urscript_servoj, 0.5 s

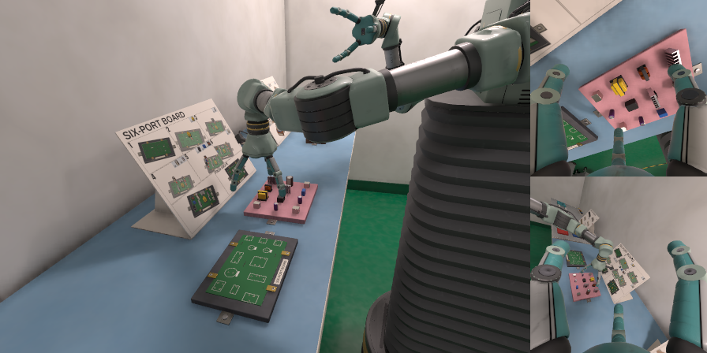R joints 39 34 7 130 120 -87 115, 445 -148 440, 43 90 -7, 90 -43 -6, 142, tips 0 -82 147, 71 41 147, -71 41 147. L joints 72 30 -78 74 -140 108 -74, 585 204 67, 0 0 -100, 13 -99 0, 142, tips 0 82 147, 71 -41 147, -71 -41 147. Torso joints 410. Base. Camera 242 839 420, 42 -80 -42, -90 -44 -6
servoj([0.6846, 0.5967, 0.1232, 2.2756, 2.0872, -1.5246, 2.0020]) # right
rq_move(0) # right
set_thumb([0.000, -0.082, 0.147]) # right
set_index([0.071, 0.041, 0.147]) # right
set_middle([-0.071, 0.041, 0.147]) # right
servoj([1.2628, 0.5170, -1.3608, 1.2943, -2.4480, 1.8813, -1.2896]) # left
rq_move(0) # left
set_thumb([0.000, 0.082, 0.147]) # left
set_index([0.071, -0.041, 0.147]) # left
set_middle([-0.071, -0.041, 0.147]) # left
set_torso([0.410])
set_base([0.000, 0.000, 0.0000])

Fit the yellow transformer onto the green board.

rq_move(51) # left
set_thumb([0.000, 0.065, 0.147]) # left
set_index([0.053, -0.031, 0.147]) # left
set_middle([-0.054, -0.031, 0.147]) # left
set_base([0.000, 0.000, -0.0001])
